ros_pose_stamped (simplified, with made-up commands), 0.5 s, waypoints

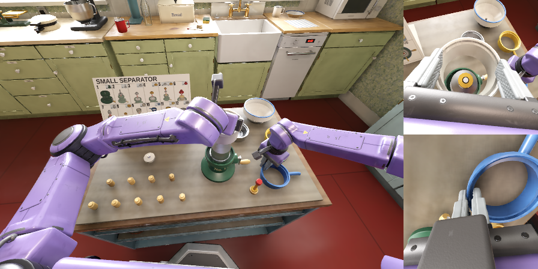R 480 -244 45, 0 0 -100, -78 -63 0, 10. L 484 -45 304, 73 -29 -62, -37 -93 0, 86. Base. Camera 127 4 642, 65 4 -76, 6 -100 0
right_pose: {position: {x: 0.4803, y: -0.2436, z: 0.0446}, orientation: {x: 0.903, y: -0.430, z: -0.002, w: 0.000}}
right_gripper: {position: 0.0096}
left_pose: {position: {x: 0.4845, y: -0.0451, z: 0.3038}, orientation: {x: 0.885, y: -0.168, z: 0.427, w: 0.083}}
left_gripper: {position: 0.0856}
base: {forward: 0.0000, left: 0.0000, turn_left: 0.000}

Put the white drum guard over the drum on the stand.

right_pose: {position: {x: 0.4803, y: -0.2435, z: 0.0442}, orientation: {x: 0.903, y: -0.429, z: -0.001, w: 0.000}}
right_gripper: {position: 0.0002}
left_pose: {position: {x: 0.4799, y: -0.0462, z: 0.2880}, orientation: {x: 0.885, y: -0.169, z: 0.425, w: 0.084}}
left_gripper: {position: 0.0879}
base: {forward: -0.0001, left: 0.0000, turn_left: 0.000}
